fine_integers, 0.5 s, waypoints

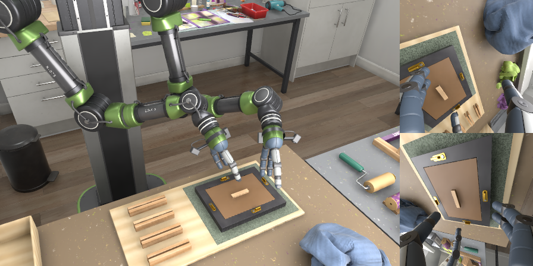R 481 300 98, 31 31 -90, -95 0 -32, 95, tips 0 -57 146, 12 55 147, -12 55 147. L 580 389 127, 50 -18 -85, 80 -28 53, 126, tips 0 75 145, 12 -74 147, -12 -74 147. Base. Camera 1157 -65 809, -75 29 -60, 35 94 1
48102,30017,9830,-19450,18517,-96,9480,0,-5672,14602,1151,5507,14740,-1152,5529,14736,57975,38854,12666,21687,15319,4356,12610,0,7518,14543,1151,-7408,14653,-1152,-7407,14654,0,0,0

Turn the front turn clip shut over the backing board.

50197,28193,9779,-17603,17220,1257,12585,0,-7468,14522,1152,7370,14720,-1151,7364,14711,61068,33614,7728,21660,15280,4432,12610,0,7519,14543,1152,-7410,14652,-1152,-7410,14652,6,6,2
